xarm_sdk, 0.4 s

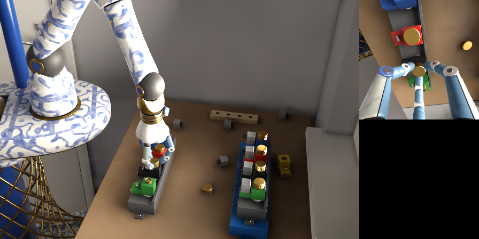R 352 -238 921, 1 1 -100, 52 -85 0, 23, tips 0 -19 146, 17 9 146, -17 10 146. Base. Camera 301 -1218 1758, 10 81 -58, 99 -13 0
arm.set_servo_cartesian([351.8, -238.4, 921.1, -179.8, -0.6, 31.6])
arm.set_gripper_position(139)
arm.move_thumb(0.0, -19.4, 146.0)
arm.move_index(17.1, 9.3, 145.8)
arm.move_middle(-17.4, 9.8, 145.9)
base.move(0.0, 0.0, 0.0)

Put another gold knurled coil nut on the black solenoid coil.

arm.set_servo_cartesian([352.2, -237.6, 920.5, -179.5, -0.2, -20.0])
arm.set_gripper_position(50)
arm.move_thumb(0.0, -9.1, 141.7)
arm.move_index(5.6, 2.1, 139.8)
arm.move_middle(-5.4, 3.3, 140.0)
